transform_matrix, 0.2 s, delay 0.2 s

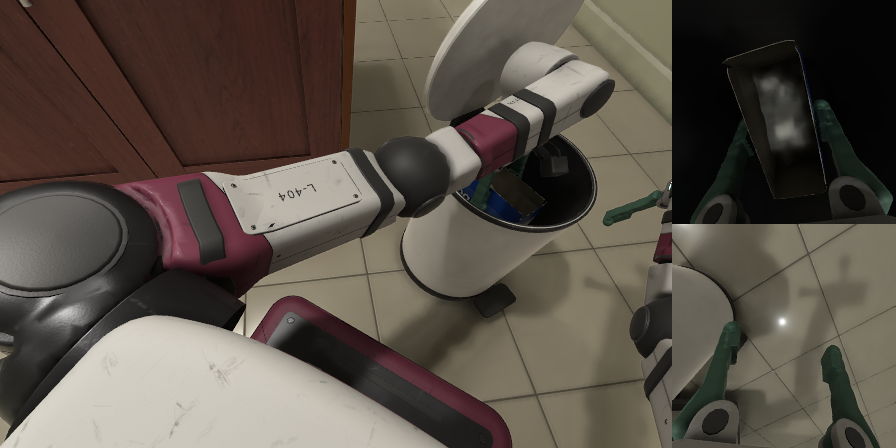R 586 -302 275, 11 -9 -99, -13 -99 8, 100. L 547 -54 274, -8 -22 -97, -88 47 -3, 71. Camera 109 33 719, 44 26 -86, 50 -87 0
right matrix: 0.986 -0.127 0.106 0.586 -0.117 -0.989 -0.090 -0.302 0.116 0.076 -0.990 0.275; gripper: 0.100
left matrix: -0.460 -0.884 -0.081 0.547 -0.858 0.466 -0.215 -0.054 0.228 -0.030 -0.973 0.274; gripper: 0.071

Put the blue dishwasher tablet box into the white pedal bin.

right matrix: 0.986 -0.127 0.107 0.586 -0.117 -0.989 -0.090 -0.302 0.117 0.077 -0.990 0.275
left matrix: -0.426 -0.900 -0.091 0.541 -0.874 0.435 -0.217 -0.044 0.235 -0.013 -0.972 0.219; gripper: 0.069
